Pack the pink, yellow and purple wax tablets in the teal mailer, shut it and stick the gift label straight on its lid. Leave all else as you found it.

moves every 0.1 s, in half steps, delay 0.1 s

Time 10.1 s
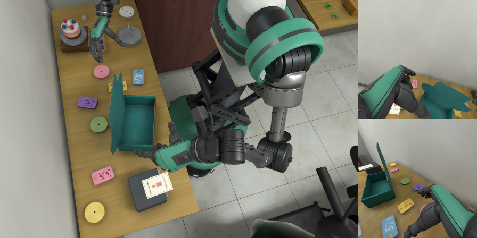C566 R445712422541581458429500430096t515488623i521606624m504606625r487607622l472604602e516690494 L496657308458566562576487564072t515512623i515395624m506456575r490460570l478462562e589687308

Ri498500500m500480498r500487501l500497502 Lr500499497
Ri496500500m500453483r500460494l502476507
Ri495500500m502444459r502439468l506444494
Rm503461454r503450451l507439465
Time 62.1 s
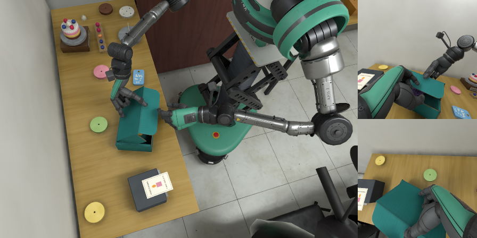C566 R472712356559566454422561487069t515490623i515604624m506544574r490540566l478540559e509667454 L503705355441558556578522559016t515475624i515431626m507457574r490460566l479461559e633676327

R498502501500500500500 L479516500
R498502501501500498500 L477524500
L477532500
R498502499 L481536501
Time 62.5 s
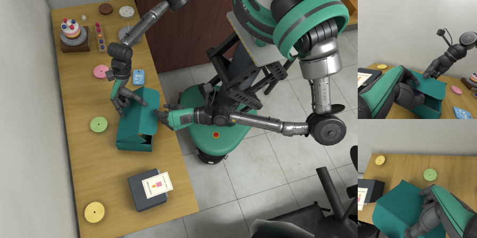C566 R472712356560566454422561487069t516490623i515604624m506544574r490540566l478540559e509667454 L499708356441558556578522559016t515475624i515432626m507457574r490460566l479461559e629679328

R500502500 L479534502
R500500500501500498500t500502500i500502499 L477530501
Rt500498500 L479524500i499499500
Rt500496500i500503499 L485516500
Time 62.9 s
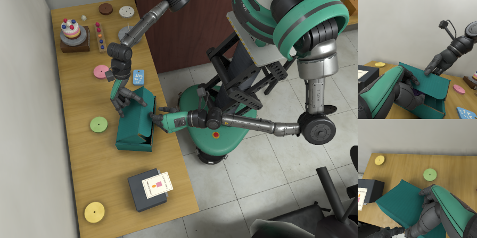C566 R472713356560566454422562487067t515492623i515604624m506544574r490540566l478540559e509667454 L495715356441558556578523559015t515475624i516433625m507457574r490460566l479461559e625683330

L492508500
Rt501498500 Li499497500
Ri500502499 L498500501i499496500
R500502500
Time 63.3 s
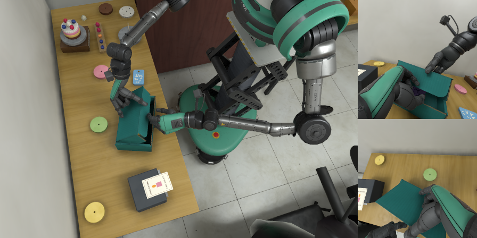C566 R472712356560565454423562487072t515488623i516607623m506544574r490540566l478540559e509667454 L493717356441558556578522559015t515475624i515434625m507457574r490460566l479461559e623684331

Li499496501
Ri499502499
R502502501500500500500i499502499 L500502500i499495501
R504504499499500502500 L500508500i499495501
R506506500501500504500i499502499e497504512 L501518498
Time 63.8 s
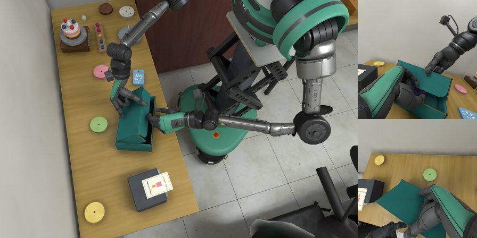C566 R472713356559566454422561487072t515487623i516605624m506544574r490540566l478540559e509667454 L493718356441558556578522559016t515475624i515433625m507457574r490460566l479461559e623684331

R511510499500498508500e498508514 L502528499
R515516500501498511500 L504530499i499496501
R519518499500498513500 L504524501
R519522499502498513500i498501499 L506518502
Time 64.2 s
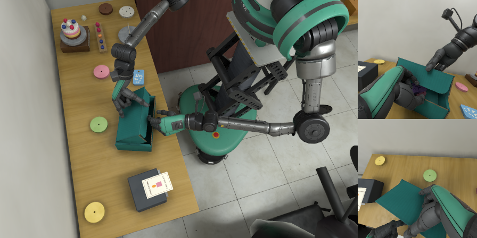C566 R473714356555569454418556487072t515487623i516606624m506544574r490540566l478540559e509668457 L493722356441558556578523559016t515475624i515431625m507457574r490460566l479461559e623685332

R520524497502500515500 L506510500
R521526498502500513500 L509506497
R521526498503498511500 L516502496i500498500
R521526498501498511500i497499500 L530498490498500501500
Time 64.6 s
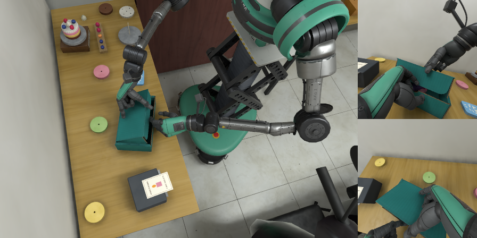C566 R476717356544577454411543487073t515487623i516607623m506544574r490540566l478540559e510672461 L496725356441558556578522559017t515475624i514431626m507457574r490460566l479461559e625685333

R519528499501498511500 L546496478495502503500
R516528501503500511500i497499500 L557496456489506509500t500499500i501502500
R515526500503500511500i497499500 L560492432478514518500i501504500
R513526500502500509500i497498500 L554492410467514521500
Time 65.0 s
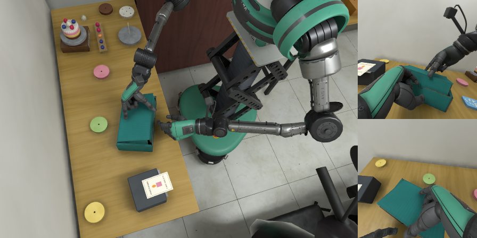C566 R478719356535582454406533487073t515487623i516607623m506544574r490540566l478540559e510675463 L505724351440558555578527556017t515475624i515429626m507457574r490460566l479461559e633680331

R511524499503500505500i497497500 L548490395458508521500
R506516500i497496501 L539490395453498517500
R506508500503498497500 L531488401452488509500
R506494502 L523486407451478502500
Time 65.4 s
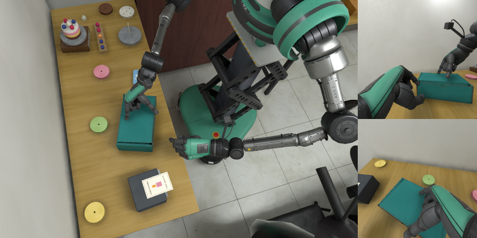C566 R479722356528585455404525487073t515487623i515607623m506544574r490540566l478540559e511676464 L516722326433564536574556538015t515474624i516433626m507457574r490460566l479461559e641671329

R504478501501500496500i497497500e491488502 L518486410448474499500
R498464506500502500500t500505501i500496501 L515488415449472497500
R495460515500502508500t500511501i502493500 L515492421452472498500
R495468532499502516500t500512501i502491500 L512496437461476499500
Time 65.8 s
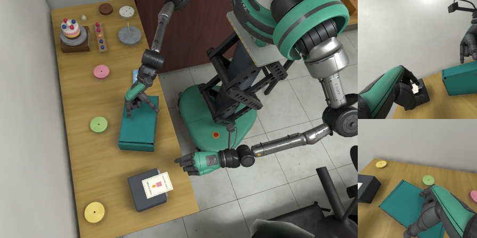C566 R480718356529585455404526487068t515489623i513599625m506544574r490540566l478540559e510675465 L519720308430571503569567529015t515474624i516433626m507457574r490460566l479461559e645676335

R491476545499502525500t500513500 L508498461473480498500
R489486553497502530500t499513500i500491499 L502498480485486500500
R487492552497502532500t500513500i500489500 L500500492
R489494545498502527500t500513500i500488500
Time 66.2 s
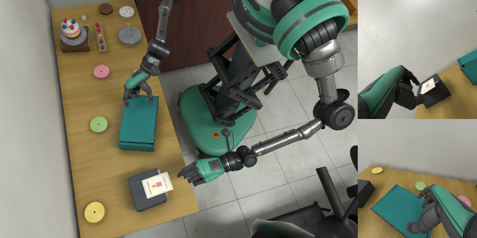C566 R477712367510588454401505489043t515507624i515587625m506544574r490540566l478540559e508676478 L521719297432570477565572524015t515474624i516433626m507457574r490460566l479461559e644685345

R495496530499502518500t500511500i500488500e497500532
R497498516499502510500t500510500i500488500
R498498506t500508500i500488500
Rt500509500i500489500
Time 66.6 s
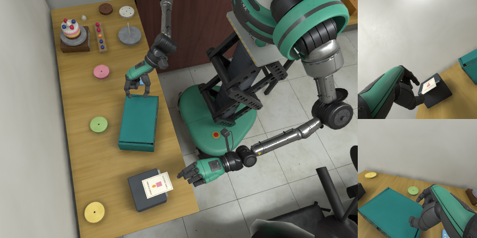C566 R475712372499588453401493491024t515519624i515573625m506544574r490540566l478540559e508676482 L521719297432569477565572524015t515474624i516433626m507457574r490460566l479461559e644685345

Rt500509500i500494500
Rt500501500
Rt501509498i502488497m500500498r500500498l501500499
R502500494t500503500i500499500m500500501r500499500l501499500 L498504499499500504500
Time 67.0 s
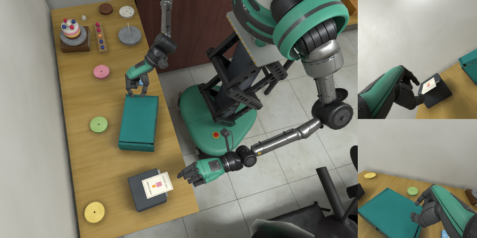C566 R475712372498588453401493491010t515528624i515563625m506544574r490540566l478540559e508676483 L521719297432569477565572524015t515474624i516433626m507457574r490460566l479461559e644685345

R503502482502500501500t501507498i501494498m500500499r500500499l501500499 L492512500496500507500
R507504462502500499500t499498501i499505501m500500501r500500501l500500501 L484524497494500515500
R511506441504502495500t499498501 L475534495491500522500
R516510432504502495500 L468538495491500522500
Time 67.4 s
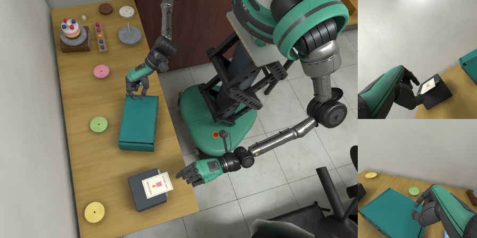C566 R476712367499589454401494491004t515533624i516559624m506544574r490540566l479539559e509676474 L518723297426563475559578521015t515474624i516433626m507457574r490460566l479461559e638693351

R515516436504502495500e514494431 L464530494495500517500
R512526453e513496448 L467518492497500512500t500496500i500506500e449524512
R507532475e513502470 L471508493e462514501
R505536491 L477504493t500496500i500507499e475506495
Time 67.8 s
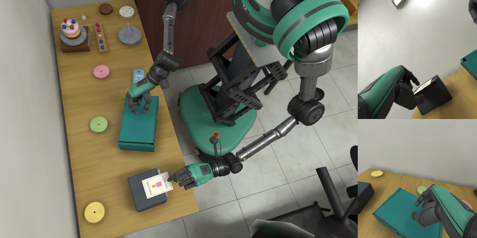C566 R479717355502590456400498492007t515531625i515562625m506544574r490540566l479539560e512676463 L510728295419553473549585518011t515472624i516436626m507457574r490460566l479461559e627698354

R502532499500500500500 L485500495t500496500i501507500e485502494
R502526499 L492500498t500496500i501506500e493500496
R500522500 Lt500496500i501505500e499500498
R500520500 Lt500496500i501506499
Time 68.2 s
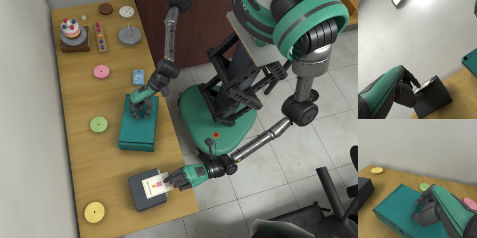C566 R479723354502590456400498492007t515531625i515562625m506544574r490540566l479539560e513678462 L507728295419553473549585518002t515467624i516444626m507457574r490460566l479461559e625699353

R499516502 Lt499496500i500505500
R500508500 Lt500495500i500501500
R500506500t500501499 Lt500495500
Lt501497499i501505498
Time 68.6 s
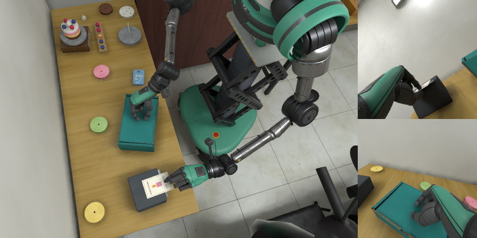C566 R479725354502590456400498492006t515531625i515562625m506544574r490540566l479539560e514678462 L508728295419553473549585518000t515463625i516446626m507457574r490460566l479461559e625699353

Lt501494497i502512496m500500498r500500498l500499498
Lt501490496i503516494m500500497r500500497l501500497
Rt500502500i500498500 Li502515494m500500497l501499497
Rt500507499i501494499m500500498r500500498l500500498 L500502500m500500497r500500497l501499497
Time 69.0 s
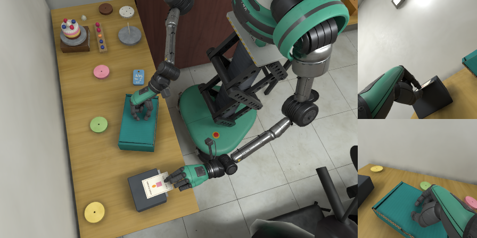C566 R479726354502590456400498492006t515531624i515562625m506544574r490540566l479539560e514678462 L507728294419552473549585518000t516461624i518448626m507457572r490460563l479461557e625699353

Rt501511497i502490497m500500497r500500497 L498498499i501513495m500500497r500500497
Rm500500497l501500497 L499488498m500500497l500500498
Rt499495501i499506501m500500502r500500502l500500501 L496470499m500500497r500500497l500500498
Rt498490503i498509503m500500502r500500502 L494452498t500490497i502513495m500500497l500500498
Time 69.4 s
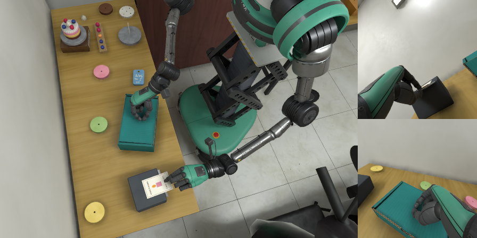C566 R479726354502590456400498492000t517540622i517553623m506544571r490540564l479539557e514678462 L507726294420553473550585518000t516461624i517449625m507457568r490460560l479460554e626698352

R499498502t497488503m500500502r500500502l500500502 L496448499
Rt498490503i499506502m500500501 L500468500m500500497r500499498l500499498
Rt498492502i499505501
R500502500t498494501
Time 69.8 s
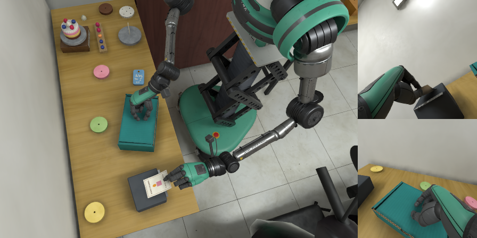C566 R479725354502590456400498492006t516531624i516561625m507544574r490540566l479539559e514678462 L506718294420553473550585518000t515460624i517450625m507457565r490460558l479460552e628697350

R500500500 Lt501490496m500499498r499499499l500499499
hold
hold
Rt498498501i500499500 Lm500499500r500498499
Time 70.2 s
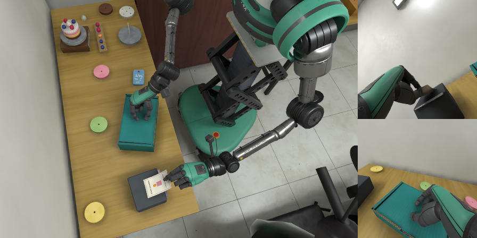C566 R479725354502590456400498492010t515529625i515564626m507544574r490540566l479539559e513678462 L506718294420553473550585518000t515460623i517450625m507456563r490459556l478458551e628697350

Rt498499500
L499498502
R500490500t498499500 L494466519500504500500
R500472500t498500500 L489422543500508500500
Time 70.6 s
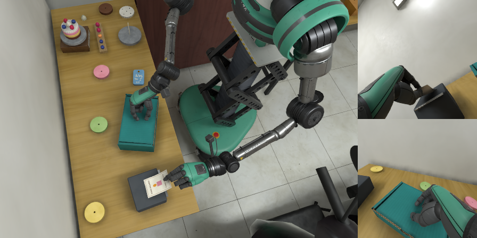C566 R479725354502590456400498492010t515528625i515563626m507544574r490540566l479539559e513678462 L506717295420553473550585518000t515460623i517450625m507455563r490457556l478458551e629696350

R498460508t500502500 L476426574501514498500
R498460520t501503499 L462466599500520500500
R496466536498500501500 L453498611500522500500
R492470554497500503500 L448506614500524500500
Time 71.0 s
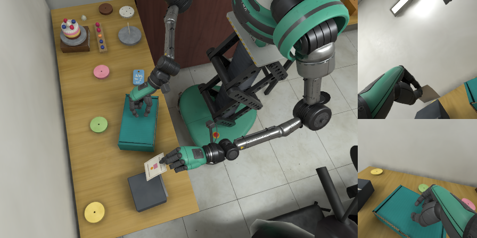C566 R479718356502590456400498492009t514530625i515563626m507544574r490540566l479539559e512677464 L501706309418553481552585513000t515460623i517450625m507455563r490457556l478458551e632694348

R492476562496500505500t501501500e482498568 L449506616500524500500
R492478562496500505500 L449504616500524500500
R495482551 L452504613500522500500
R496488534499500502500 L454506605500522500500
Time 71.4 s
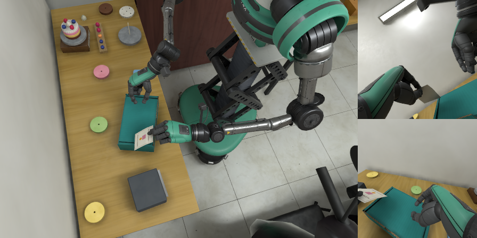C566 R477713368498589454400494492007t515531624i515563626m507544574r490540566l479539559e508677478 L490707334416553495553585504000t515460623i517450625m507455563r490457556l478458551e626696348

R497494518 L462504585500518500500
L475502557500512500500
L487502530500508500500
R502500501
